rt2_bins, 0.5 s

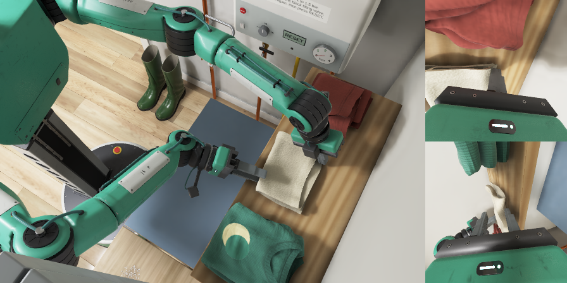R 764 20 1268, 97 10 -24, -24 2 -97, 40. L 902 127 1251, 36 -5 -93, 92 -15 37, 0. Base. Camera 816 -273 2142, -20 35 -91, 92 38 -6

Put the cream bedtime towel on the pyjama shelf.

0 101 126 128 128 128 128 163 128 128 128 128 128 128 255 128 128 128
